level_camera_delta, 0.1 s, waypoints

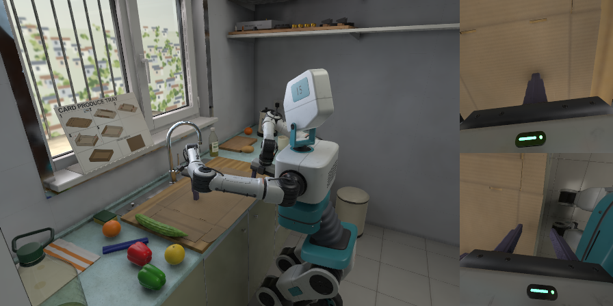R 129 706 1240, -15 98 9, 85 18 -50, 75. L -193 723 1226, -1 100 0, -86 0 51, 0. Base. Camera 761, -1 37 93, 100 3 0

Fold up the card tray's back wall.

R500500500499500499500 L524508522500501499500 B500500500
